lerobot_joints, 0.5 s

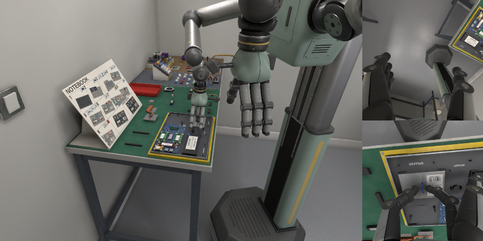R joints 72 36 -110 115 -68 -26 98, 367 -150 38, 0 -1 -100, 36 93 0, 14, tips 0 -17 145, 23 96 135, 0 14 147, -23 95 135. L joints 150 65 -138 128 -84 22 -126, 397 362 359, 0 0 -100, 1 -100 0, 126, tips 0 76 145, 23 -74 147, 0 -74 147, -23 -74 147. Torso joints 889. Base. Camera 615 798 620, -14 -84 -52, -99 17 0
{"right_j1.pos": 72.3, "right_j2.pos": 35.7, "right_j3.pos": -109.6, "right_j4.pos": 114.8, "right_j5.pos": -68.2, "right_j6.pos": -25.7, "right_j7.pos": 97.5, "right_grip.pos": 11, "right_thumb_x.pos": 0.0, "right_thumb_y.pos": -17.4, "right_thumb_z.pos": 144.8, "right_index_x.pos": 23.0, "right_index_y.pos": 95.9, "right_index_z.pos": 135.0, "right_middle_x.pos": 0.0, "right_middle_y.pos": 13.9, "right_middle_z.pos": 146.6, "right_ring_x.pos": -23.0, "right_ring_y.pos": 95.0, "right_ring_z.pos": 135.2, "left_j1.pos": 150.2, "left_j2.pos": 65.5, "left_j3.pos": -138.3, "left_j4.pos": 128.0, "left_j5.pos": -83.9, "left_j6.pos": 22.0, "left_j7.pos": -125.8, "left_grip.pos": 100, "left_thumb_x.pos": 0.0, "left_thumb_y.pos": 75.7, "left_thumb_z.pos": 144.9, "left_index_x.pos": 23.0, "left_index_y.pos": -74.0, "left_index_z.pos": 146.6, "left_middle_x.pos": 0.0, "left_middle_y.pos": -74.0, "left_middle_z.pos": 146.6, "left_ring_x.pos": -23.0, "left_ring_y.pos": -74.0, "left_ring_z.pos": 146.6, "t1.pos": 888.7, "forward.pos": 0.0, "left.pos": 0.0, "turn_left.pos": 0.0}

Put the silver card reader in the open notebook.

{"right_j1.pos": 75.5, "right_j2.pos": 39.2, "right_j3.pos": -107.6, "right_j4.pos": 117.4, "right_j5.pos": -70.9, "right_j6.pos": -22.4, "right_j7.pos": 97.0, "right_grip.pos": 17, "right_thumb_x.pos": 0.0, "right_thumb_y.pos": -22.2, "right_thumb_z.pos": 144.8, "right_index_x.pos": 23.0, "right_index_y.pos": 102.4, "right_index_z.pos": 128.9, "right_middle_x.pos": 0.0, "right_middle_y.pos": 21.0, "right_middle_z.pos": 146.6, "right_ring_x.pos": -23.0, "right_ring_y.pos": 102.0, "right_ring_z.pos": 129.3, "left_j1.pos": 150.2, "left_j2.pos": 65.4, "left_j3.pos": -138.2, "left_j4.pos": 128.1, "left_j5.pos": -83.9, "left_j6.pos": 22.1, "left_j7.pos": -125.7, "left_grip.pos": 100, "left_thumb_x.pos": 0.0, "left_thumb_y.pos": 75.7, "left_thumb_z.pos": 144.9, "left_index_x.pos": 23.0, "left_index_y.pos": -74.0, "left_index_z.pos": 146.6, "left_middle_x.pos": 0.0, "left_middle_y.pos": -74.0, "left_middle_z.pos": 146.6, "left_ring_x.pos": -23.0, "left_ring_y.pos": -74.0, "left_ring_z.pos": 146.6, "t1.pos": 888.7, "forward.pos": 0.0, "left.pos": 0.0, "turn_left.pos": 0.0}
